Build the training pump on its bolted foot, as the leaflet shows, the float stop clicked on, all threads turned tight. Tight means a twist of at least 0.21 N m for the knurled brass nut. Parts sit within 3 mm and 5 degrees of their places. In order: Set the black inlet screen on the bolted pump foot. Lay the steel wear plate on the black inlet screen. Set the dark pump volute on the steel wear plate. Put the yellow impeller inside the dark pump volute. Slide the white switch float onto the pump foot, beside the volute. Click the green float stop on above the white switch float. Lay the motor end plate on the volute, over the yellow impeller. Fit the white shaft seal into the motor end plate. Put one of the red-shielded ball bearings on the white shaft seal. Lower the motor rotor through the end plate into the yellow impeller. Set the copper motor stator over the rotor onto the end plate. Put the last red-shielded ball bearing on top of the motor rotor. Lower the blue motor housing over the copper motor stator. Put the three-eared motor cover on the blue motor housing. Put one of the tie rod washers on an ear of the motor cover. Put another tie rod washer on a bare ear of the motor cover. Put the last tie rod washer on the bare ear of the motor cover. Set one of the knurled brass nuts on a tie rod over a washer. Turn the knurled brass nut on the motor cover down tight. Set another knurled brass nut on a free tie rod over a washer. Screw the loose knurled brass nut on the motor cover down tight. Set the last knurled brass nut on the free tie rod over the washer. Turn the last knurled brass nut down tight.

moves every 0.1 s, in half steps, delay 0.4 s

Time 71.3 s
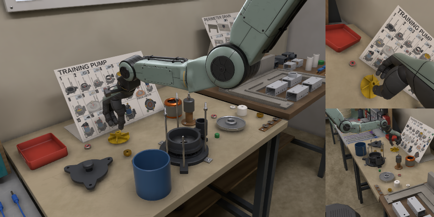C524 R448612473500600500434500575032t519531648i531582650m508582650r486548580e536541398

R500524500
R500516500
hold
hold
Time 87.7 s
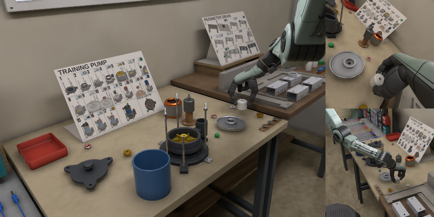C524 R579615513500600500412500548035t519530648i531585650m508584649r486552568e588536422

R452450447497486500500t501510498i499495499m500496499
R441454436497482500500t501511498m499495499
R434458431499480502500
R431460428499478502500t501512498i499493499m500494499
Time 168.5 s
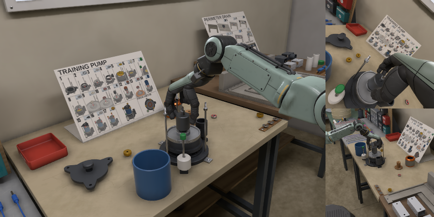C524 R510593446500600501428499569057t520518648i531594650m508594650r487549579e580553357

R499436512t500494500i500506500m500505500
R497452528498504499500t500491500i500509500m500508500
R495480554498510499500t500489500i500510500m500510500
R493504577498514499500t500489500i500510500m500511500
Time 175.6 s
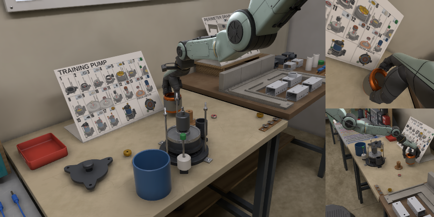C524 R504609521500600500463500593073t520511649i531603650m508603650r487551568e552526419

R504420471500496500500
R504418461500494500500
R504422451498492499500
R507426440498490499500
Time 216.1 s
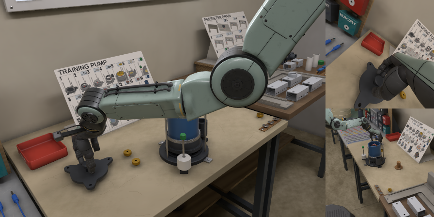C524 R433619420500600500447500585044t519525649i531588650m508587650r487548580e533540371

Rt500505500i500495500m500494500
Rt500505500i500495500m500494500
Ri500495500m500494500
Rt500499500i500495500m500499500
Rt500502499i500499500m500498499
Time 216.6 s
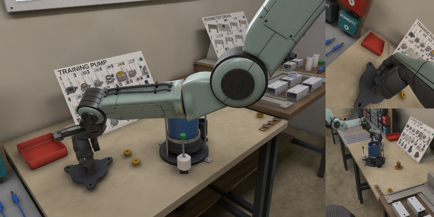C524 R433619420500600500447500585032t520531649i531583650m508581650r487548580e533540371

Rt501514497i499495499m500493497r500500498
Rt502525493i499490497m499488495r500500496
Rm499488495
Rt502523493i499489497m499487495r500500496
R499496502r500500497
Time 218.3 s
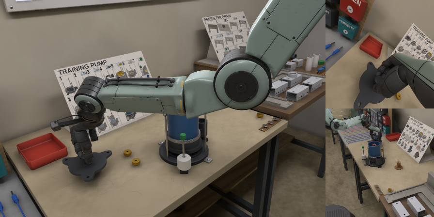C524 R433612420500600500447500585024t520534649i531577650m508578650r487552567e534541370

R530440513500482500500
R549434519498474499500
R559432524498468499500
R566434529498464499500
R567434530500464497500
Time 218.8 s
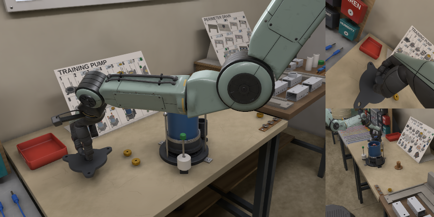C524 R435606421500600500443500582024t520534649i531577650m508578650r487552567e539543370

R570432530500464497500
R572432531498466496500
R572430534498470496500
R574432538500472497500
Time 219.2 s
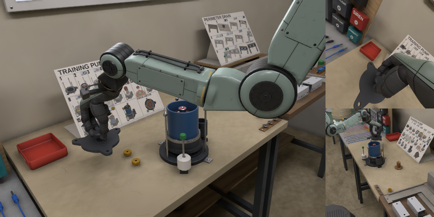C524 R449592426501600499425501566024t520534649i531577650m508578650r487552567e551548371

R576436539500474497500
R579446541500476497500
R585454543500476497500
R592462541498476499500
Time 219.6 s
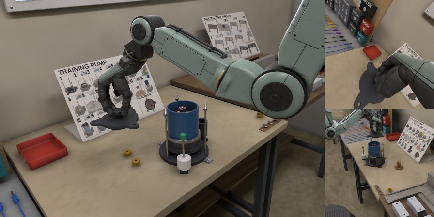C524 R464577433502600500411502546024t520534649i531577650m508578650r487552567e557549375

R597472534500476500500
R599484524500476500500
R600494512497474500500
R583510502497478500500
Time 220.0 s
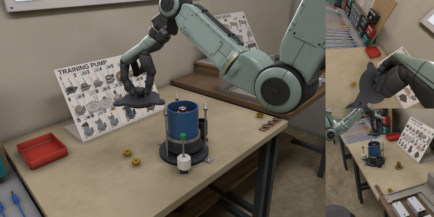C524 R482566442503600501404502528024t520534649i531577650m508578650r487552567e561548380

R560526497499484502500
R532532497
R513526500498498499500
R502516501
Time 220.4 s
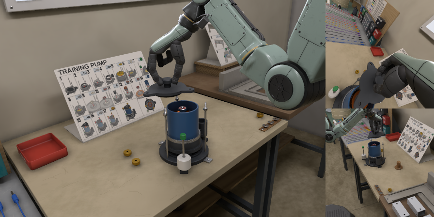C524 R504563446501600502400501509024t520534649i530577650m508578650r487552567e568549381

R500510500
hold
R501500498
hold
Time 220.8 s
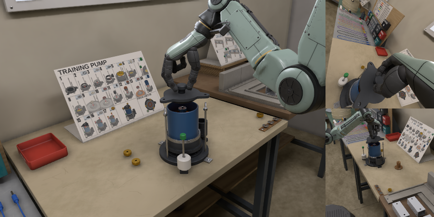C524 R510570446500600501400500504024t520534649i530577650m508578650r487552567e571550378

hold
R500498500
hold
R500498500
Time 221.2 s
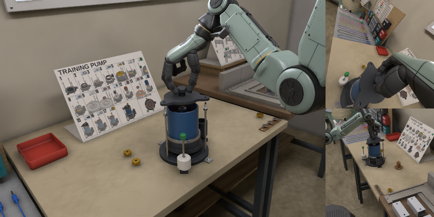C524 R510571445500600501400500504024t520534649i530577650m508578650r487552567e571550378

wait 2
R500504500501498498500
R500510500
R501512498
R501512498
R500512500
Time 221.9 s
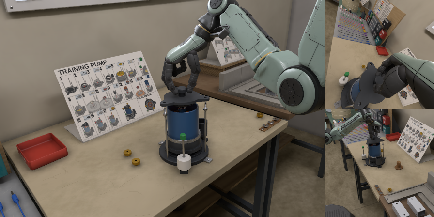C524 R510571446500600501400500504024t520534649i530577650m508578650r487552567e571550378

R500510500t502531488
R500510500
R500510500
R501510498
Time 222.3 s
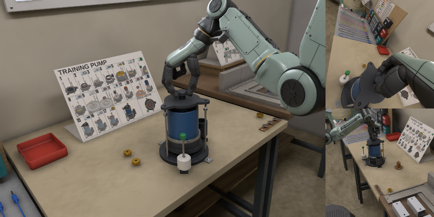C524 R510575446501600501400501503024t520534649i530577650m508578650r487552567e571551377

R501508498
R501504498
hold
hold
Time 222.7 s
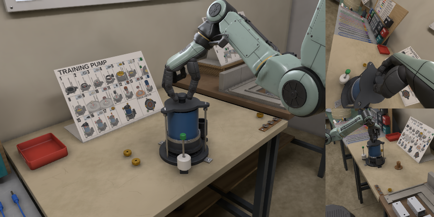C524 R510577446501600501400501503024t520534648i531578650m508578650r487552567e572551376

R500502500t501525492i499488497m499487495
Rt500510498i499495499m500495498
Rt500499500i500501500m501500500
Rm500501500
Ri500501500
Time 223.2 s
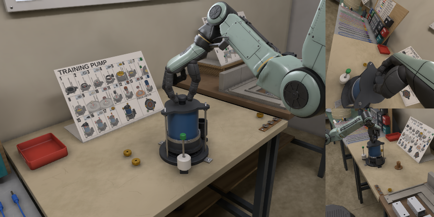C524 R510578446501600501400501503025t520533649i531578650m508578650r487552567e572551375

Rt500500499m500501500
Rt500498500i499503500m500502500
Rt500494500i499507500m500507500r500499503
Rt500492500i500510500m500510499r500499506
R500500500t500494500i500506500m500506499r500499506
Rt500498500i500501500r500499506
Ri500499500m500499500r500498505
R500498500r500498505
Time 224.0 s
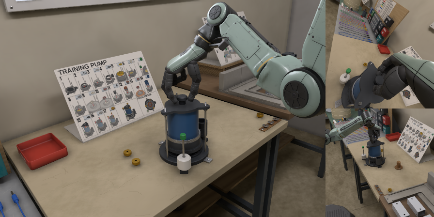C524 R510578446501600501400501503037t520528648i530584650m508584650r487551569e572551375

R500488500
R500474500
R500470500
R500472500
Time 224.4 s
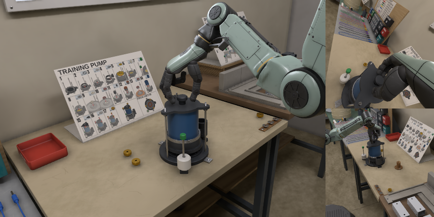C524 R510578445501600501400501503044t520524648i530588650m508588650r487549577e572551375

R500482500
hold
hold
hold
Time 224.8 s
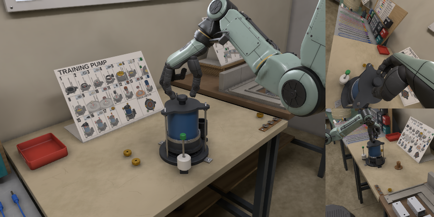C524 R510573445501600501400501503044t520524648i530588650m508588650r487548579e571551377

Rt500499500i500501500
Rt500492502i499510502m499489494
Rt500479502i495523502m498471476
Rt500473500i493527500m499469457
Rt500473497i493523497m502480453
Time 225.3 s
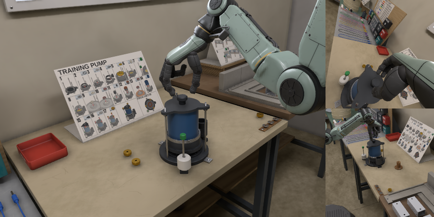C524 R510572445501600501400501503044t520524648i530588650m508588650r487548579e571550378

Rt500482497i494515496m501493471
Rm501497489
Ri498503499m500500494
hold
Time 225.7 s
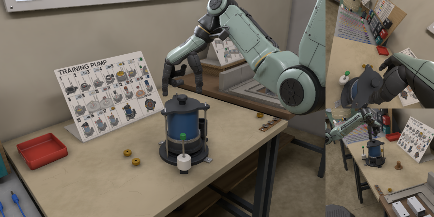C524 R510572446501600501400501503070t519496649i524617651m507554605r487548579e571550378

hold
hold
hold
hold
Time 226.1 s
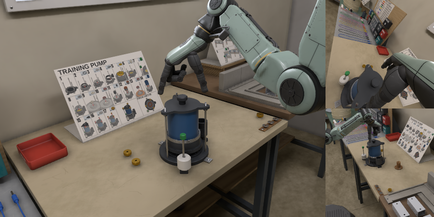C524 R510572446501600501400501503083t519487647i520625648m508553591r487548579e571550378

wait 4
R518500509502502501500t500506502i499493502
R540502520t500510502i499490502
R563510532503502500500t500512501i500488501
R579516541504504501500t500511500i500489500
R587524544503506502500t500508499i500490499
R589530544503506500500t500509500i500490499
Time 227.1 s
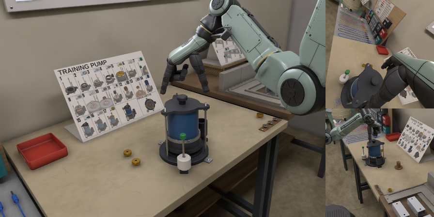C524 R514572448500600502400500504074t519492649i519619650m507553590r487548579e572551378

R588534543503504500500t500508499i500490493
R588538543503504500500t500509494i501490488
R586542541504506498500t501511486i502491484
R583544542504506498500t502510484i503492488
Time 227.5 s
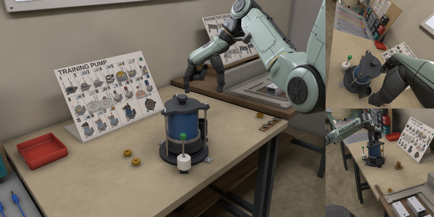C524 R532577457499600504400499508054t519505649i519604649m507553590r487548579e577551378

R582546541504506498500t502507486i502491493
R583548539504506498500t501507493i500497498
R585548540504506498500t500504497i500497500
R585546540504506498500i500497500
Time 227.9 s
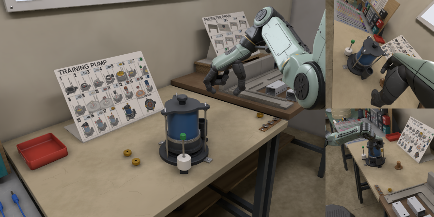C524 R551586466498600506401498511032t521520636i522590632m507553590r487548579e581550381

R583544542506506499500
R586542541506506499500t500502500
R586540541504506498500
R586538541504506498500t501504499i501496499m500500498r500500499
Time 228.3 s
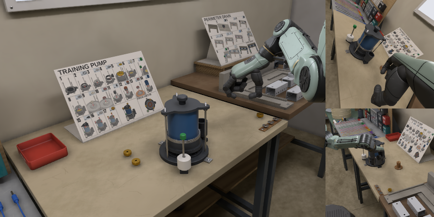C524 R570597475499600509401497516024t522526629i522584631m507553590r487548579e586548387

R585536543504506498500t500501500i500499500m501500500r500500501
R583538542506506499500r500500501
R571540535t500501500m500500501
R557542527504502498500t500502500
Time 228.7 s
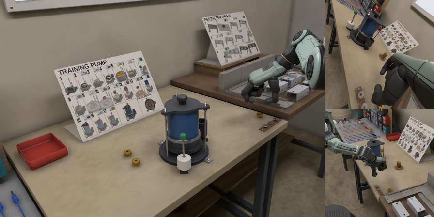C524 R589606485499599511402496520020t522528629i523582630m507553589r487548579e594544396

R537538517
R515530506501502498500
R502518501
R499510502
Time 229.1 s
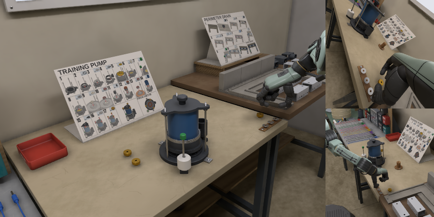C524 R605615493498599514403495522018t522530629i523582630m508553590r487548580e604536407

R499506502
R500504500
R500502500
hold
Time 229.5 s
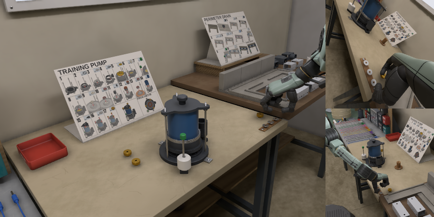C524 R607620494499599514403496523018t522530629i523582630m508553590r487548580e606534410

hold
R500514500
R500526500
R502528501
R502524501
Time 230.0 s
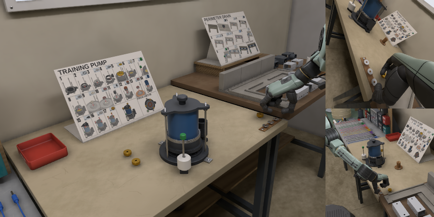C524 R607621494499599514403496523018t522530629i523582630m508553590r487548580e606534410

R500518500
R500512497
R500506497
hold
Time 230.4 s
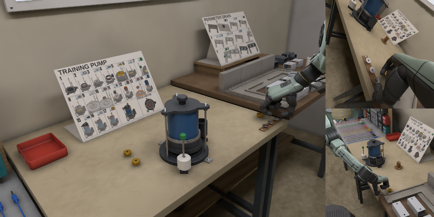C524 R608626494499599514403496523018t522530629i523582630m508553590r487548580e608530414

hold
Rt500503500i500496500
Rt500505500i500495500
Ri501495500
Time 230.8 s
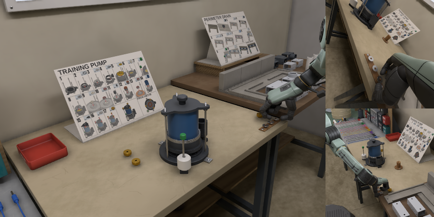C524 R608628494499599515403496523018t522530629i523582630m508553590r487548580e608529416

Rt500503500i501495500
Ri501495500
Rt500502500i500495500
Rt500503500i500495500
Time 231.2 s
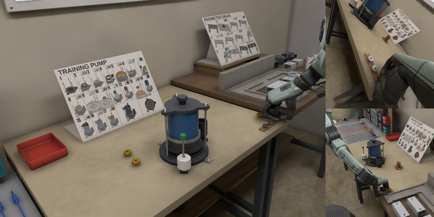C524 R608628494499599514403496523011t522534629i523577631m508553590r487548580e608529416

Rt500503500i500500499
Rt500500499i500498499m500500499r500500499
Rt501502498i501496498m500500497r500500497
Rm500499496r500500496
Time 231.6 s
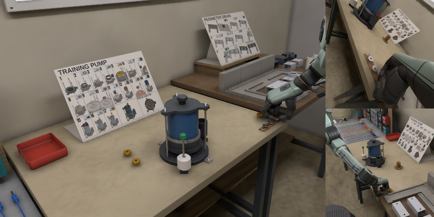C524 R607628494499599514403496523007t522537629i524573631m508553590r487548580e608529415

Rt500502499m500500496r500500496
R500496500m500500496r500500496
R500486500m500500496
R502478501t500503499i500495498m500500497r500501497
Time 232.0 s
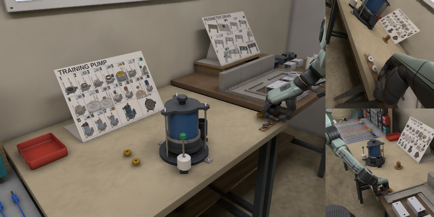C524 R607628494499599514403496523006t523537628i524573631m508553587r487549577e608529415

R500476500t500504499m500500496r500501497
R500480500t500502500i500497499
R498490499r500501499
hold
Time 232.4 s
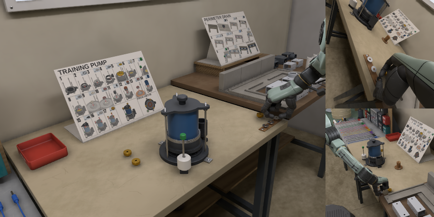C524 R608625494499599514403496523006t522537628i524572631m508553582r487549573e607531413

Rm500500501
Rr500500501
R494490498
R483476493500502500500
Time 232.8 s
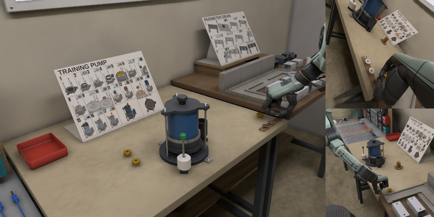C524 R608623494499599514403496523006t522537629i524571631m508553579r487550571e606533411

R469466482499504502500
R455464474497504500500
R447466471497504500500t501504498i501496498r500500499
R435464467497506500500m500501498r500500498
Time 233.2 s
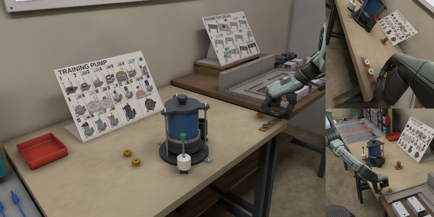C524 R606620493499599514403496524006t522537629i524571631m508553580r487550572e604535409

R426462462499508502500t501505498i501495498m500501497r500501497
R419460458499508502500t500506498
R415458454496508502500i501494497m500500498r500501498
R413456456496510502500i501493497
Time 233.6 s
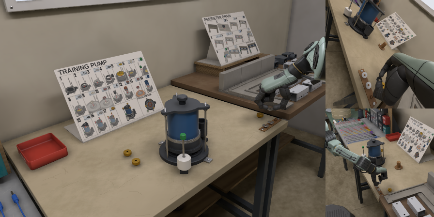C524 R595612487500599513404496528006t522537629i524571631m508553580r487550571e596544396

R415458457498510503500
R416456455498510503500
R415456454498510503500
R415454454498510503500
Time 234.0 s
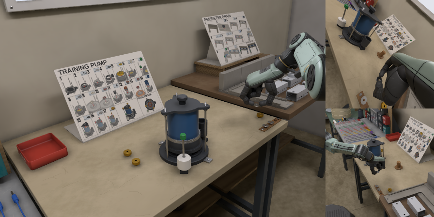C524 R576602478501599512406497535006t522537629i524571631m508554577r487552568e587550382

R415454457498510503500
R417454458498510503500
R418456456498510503500
R418456456498510503500
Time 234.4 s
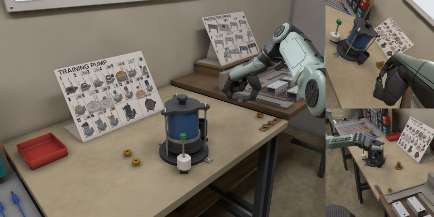C524 R558592468500599510409496542006t522537629i524571631m508553576r487552568e582552369

R415456457498510503500
R413460456496510505500
R415464454496508505500
R413470453496508502500
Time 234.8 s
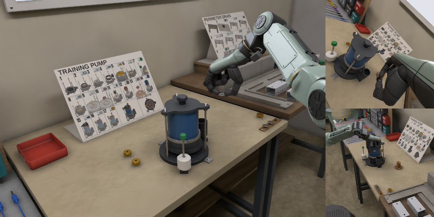C524 R539582458500600509413496549006t522537629i524571631m508553576r487552568e580553362

R410476453496510502500
R409486452498510503500
R410494451498508503500
R421510456498506503500
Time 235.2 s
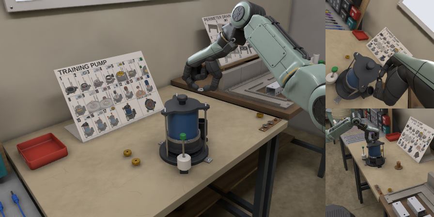C524 R520574448500600507417496556006t522537629i524571631m508553576r487552568e579553359

R436526465499506502500
R459532477
R483528490
R497520498
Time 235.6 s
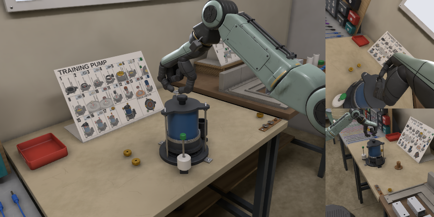C524 R501573437499600505421496562006t522537629i524571631m508553576r487552568e577553359

R502512501t500505498i501495497m500501499
R502508501499500502500t500503499i500497498m500500501r500500501
Rm500500503r500499502
R500502500m500499503r500499503
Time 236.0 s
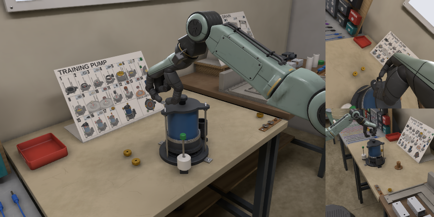C524 R495579434499600505422496563006t522537629i524571631m508553576r487552568e578553358

R500502500m500499503
hold
hold
hold
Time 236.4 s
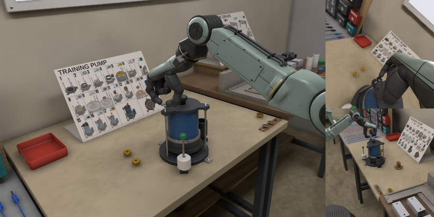C524 R495580434498600504422496563006t522537629i524571631m508553579r487551570e578553358

R501506498
R501514498
R500516500
R500514500
R500512500
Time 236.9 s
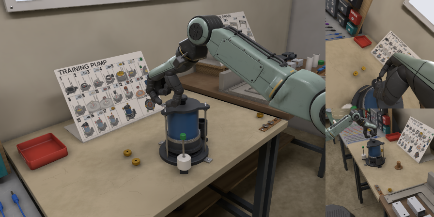C524 R495581434498600504422496563006t522537629i524571631m508553580r487551571e578553358

R500512500
hold
hold
hold
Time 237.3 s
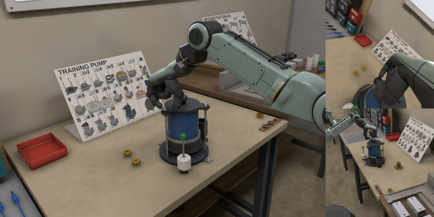C524 R495584434498600504422496563006t522537629i524571631m508553580r487551571e579553357

Rt500502499i500498499
Rt500500499i500499500
Rt500499500i500501500
hold
Rt500498501i500502500
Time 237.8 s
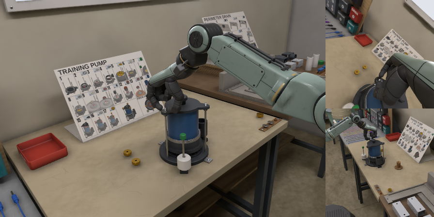C524 R495585434498600504422496563006t522537629i524571631m508553580r487551571e579553357

Rt500497500i499505500m500500502r500499502
Rt500494500i499508499m500500505r500498505
Rt500494500i499507499m500500507r500499506
Rt500497500m500500506r500499505
